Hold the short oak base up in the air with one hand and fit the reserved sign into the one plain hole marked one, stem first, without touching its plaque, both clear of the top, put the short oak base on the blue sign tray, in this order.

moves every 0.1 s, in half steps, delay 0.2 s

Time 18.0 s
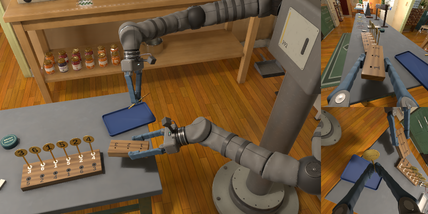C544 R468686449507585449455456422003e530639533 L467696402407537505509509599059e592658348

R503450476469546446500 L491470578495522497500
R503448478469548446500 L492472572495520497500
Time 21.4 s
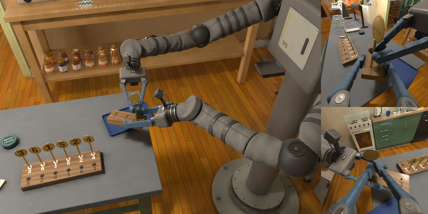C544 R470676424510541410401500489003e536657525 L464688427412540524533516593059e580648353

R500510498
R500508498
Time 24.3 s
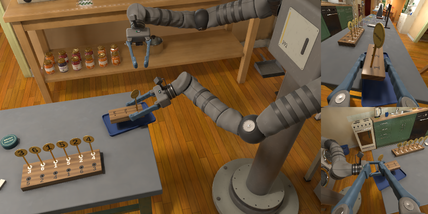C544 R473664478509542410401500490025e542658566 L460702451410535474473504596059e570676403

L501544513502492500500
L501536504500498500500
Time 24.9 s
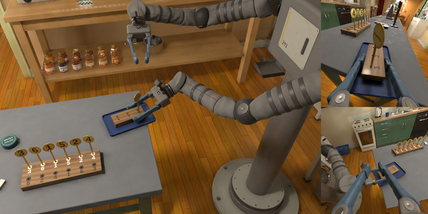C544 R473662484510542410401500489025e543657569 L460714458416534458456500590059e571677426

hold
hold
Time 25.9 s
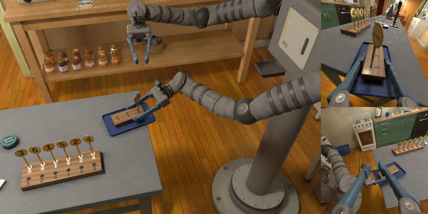C544 R473662484510542410401500489025e543657569 L460714459415534459456500590059e571677426

hold
hold
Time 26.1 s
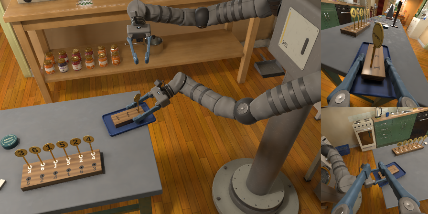C544 R473662484510542410401500489025e543657569 L460714459415534459456500590074e571677426

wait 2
L503498503
L515494507
L533488516
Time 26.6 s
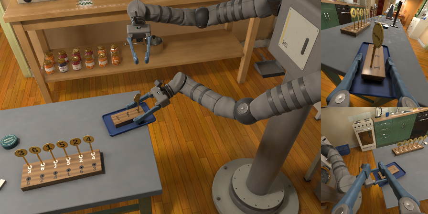C544 R473662484510542410401500489025e543657569 L460714459416534459456500590076e571677426

L558478525
L578474534
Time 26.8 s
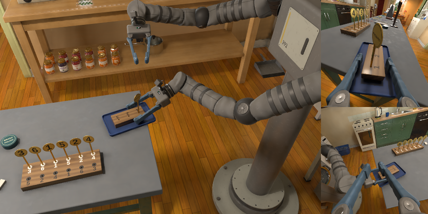C544 R473662484510542410401500489025e543657569 L460714459415534459456500590076e571678426

L597478542500500500500
L599490545
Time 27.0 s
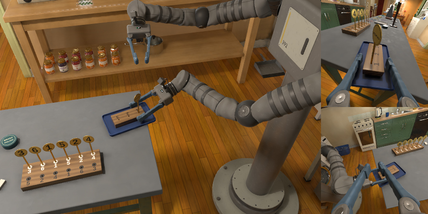C544 R473662484510542410401500489025e543657569 L465712461415534459456500590076e573680425

L582510537
L554524524
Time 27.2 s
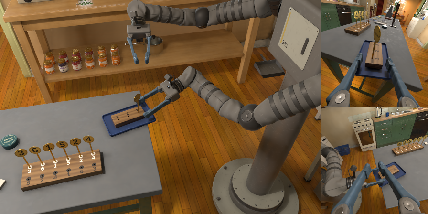C544 R473662484510542410401500489025e543657569 L470711464415534459456500590076e577684424

L526532512
L511528507
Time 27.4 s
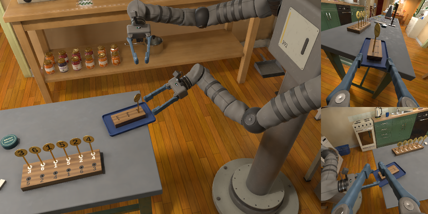C544 R473662484510542410401500489025e543657569 L479710468415535460457500590076e581689425

L502518500
L500510500
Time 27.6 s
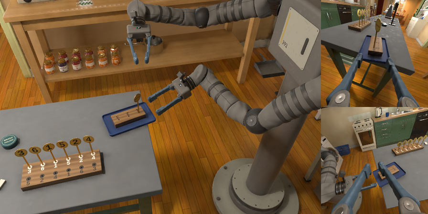C544 R473662484510542410401500489025e543657569 L484713470415534459457500590076e583690426

hold
hold
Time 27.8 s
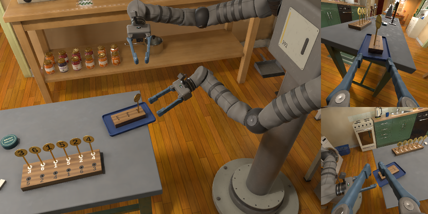C544 R473662484510542410401500489025e543657569 L484715470415534459456500590076e584690426

hold
L491498494
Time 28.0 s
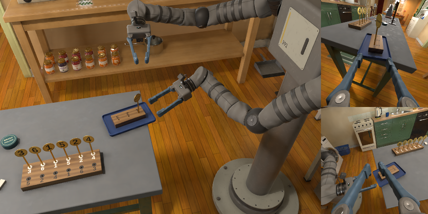C544 R473662484510542410401500489025e543657569 L484715470415534459456500590076e584690426

L480498489500502500500
L469498483
L465500484
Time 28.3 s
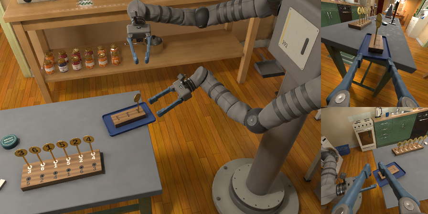C544 R473662484510542410401500489025e543657569 L484715470415534459456500590076e584690426

L457500482
L450500478e468470495
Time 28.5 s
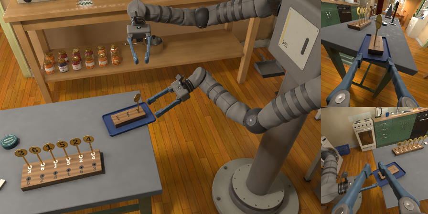C544 R473662484510542410401500489025e543657569 L482715469415534459457500590076e582689425

L440500474
L437500471
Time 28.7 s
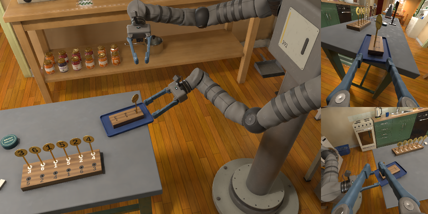C544 R473662484510542410401500489025e543657569 L478715467415534460457500590076e581688425

L435500471
L437500471
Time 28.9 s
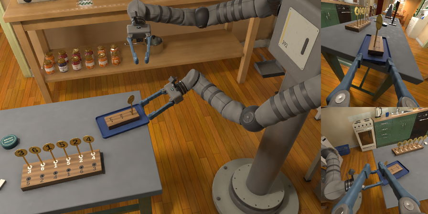C544 R473662484510542410401500489025e543657569 L473715465415534459457500590076e578685424

L446500476
L459498483
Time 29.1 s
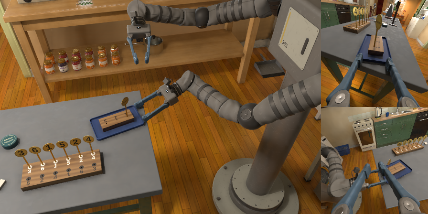C544 R473662484510542410401500489025e543657569 L467715462415534459457500590076e575682424

L485494495
L509486504
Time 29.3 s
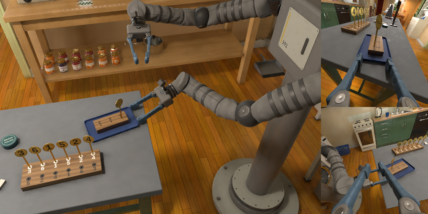C544 R473662484510542410401500489025e543657569 L462715460415534459457500590076e572679425

L530474511
L543460510
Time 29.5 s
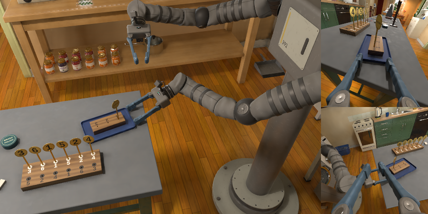C544 R473662484510542410401500489025e543657569 L460715459415534459457500590076e571677426

L554438504
L566422498
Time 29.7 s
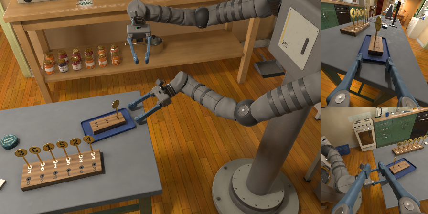C544 R473662484510542410401500489025e543657569 L461714459415534460457500590076e572679424

L571410487
L569406476e522524464
